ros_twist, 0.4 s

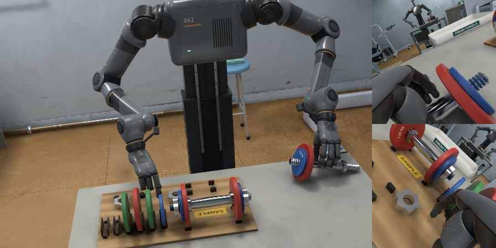R 454 -271 888, 0 0 -100, 96 26 0, 40, tips 16 8 124, 27 85 125, 6 43 75, -13 41 67. L 444 304 901, 17 -26 -95, -99 -3 -16, 40, tips 17 -18 124, 26 -75 125, 6 -75 125, -15 -75 121. Base. Camera 1742 -212 1775, -89 5 -46, 11 99 -9

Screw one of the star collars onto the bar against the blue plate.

right_twist: {linear: {x: 0.026, y: 0.090, z: 0.045}, angular: {x: 0.00, y: 0.00, z: 0.00}}
right_gripper: {position: 0.040}
right_thumb: {thumb_x: 0.000, thumb_y: 0.000, thumb_z: 0.000}
right_index: {index_x: 0.000, index_y: 0.000, index_z: 0.000}
right_middle: {middle_x: 0.000, middle_y: 0.000, middle_z: 0.000}
right_ring: {ring_x: 0.000, ring_y: 0.000, ring_z: 0.000}
left_twist: {linear: {x: 0.000, y: 0.000, z: 0.000}, angular: {x: 0.00, y: 0.00, z: 0.00}}
left_gripper: {position: 0.040}
left_thumb: {thumb_x: 0.000, thumb_y: 0.000, thumb_z: 0.000}
left_index: {index_x: 0.000, index_y: 0.000, index_z: 0.000}
left_middle: {middle_x: 0.000, middle_y: 0.000, middle_z: 0.000}
left_ring: {ring_x: 0.000, ring_y: 0.000, ring_z: 0.000}
cmd_vel: {linear: {x: 0.000, y: 0.000}, angular: {z: 0.000}}
